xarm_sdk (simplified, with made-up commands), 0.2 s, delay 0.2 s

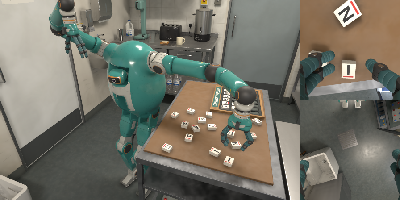R 370 -40 387, 0 0 -100, 0 100 0, 126, tips 0 -75 146, 12 74 147, -12 74 147. L 209 776 81, 0 -1 -100, -6 100 -1, 48, tips 0 33 146, 12 -32 146, -12 -32 147. Base. Camera 979 947 679, -68 -56 -47, -62 78 -2
right.set_servo_cartesian([369.9, -40.1, 387.2, 179.9, 0.0, -180.0])
right.set_gripper_position(850)
right.move_thumb(0.0, -74.9, 145.6)
right.move_index(11.5, 73.6, 146.7)
right.move_middle(-11.5, 73.6, 146.7)
left.set_servo_cartesian([209.1, 776.2, 81.2, -179.4, 0.2, -176.6])
left.set_gripper_position(324)
left.move_thumb(0.0, 33.5, 145.7)
left.move_index(11.5, -31.7, 146.4)
left.move_middle(-11.5, -31.7, 146.7)
base.move(0.0, 0.0, 0.0)

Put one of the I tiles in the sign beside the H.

right.set_servo_cartesian([369.6, -40.1, 387.2, 179.9, 0.0, -180.0])
left.set_servo_cartesian([255.2, 768.8, 63.0, -179.3, 0.6, -176.6])
left.set_gripper_position(322)
left.move_thumb(0.0, 33.0, 144.9)
left.move_index(11.5, -32.0, 146.4)
left.move_middle(-11.5, -31.9, 146.7)
